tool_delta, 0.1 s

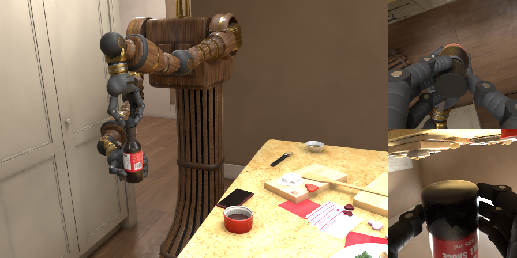R -210 455 1042, 56 9 -82, 82 0 57, 52, tips 0 -36 144, 23 34 146, 0 33 146, -23 33 146. L -211 281 1039, 14 99 -9, -72 4 -69, 32, tips 0 24 144, 23 -9 146, 0 -25 146, -23 -12 147. Camera 597, -1 29 96, 100 3 0

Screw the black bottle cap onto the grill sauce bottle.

R500499500500500500485t500524494i500485497m500485496r500486497 L500501503500489501485t500478491i500510496m500514495r500514494
